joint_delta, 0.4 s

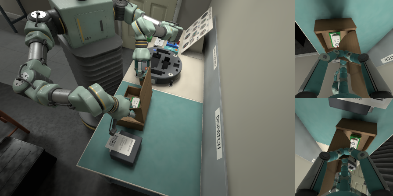R joints 83 28 -63 66 -114 109 -7, 610 -107 175, -2 55 -83, -98 -17 -9, 1, tips 0 -6 146, 7 2 146, -10 9 148. L joints 81 33 -66 130 -153 117 119, 475 67 176, 47 -25 -84, 39 92 -6, 2, tips 0 6 146, 7 -3 145, -11 -8 149. Torso joints 359. Base. Camera 863 -299 710, -40 45 -80, 63 76 11

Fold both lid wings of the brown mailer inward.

R460526504525518504499499t500511494i487494492m514489490 L484496439541466448576498t500489495i487506492m518512488 T499 B500500500
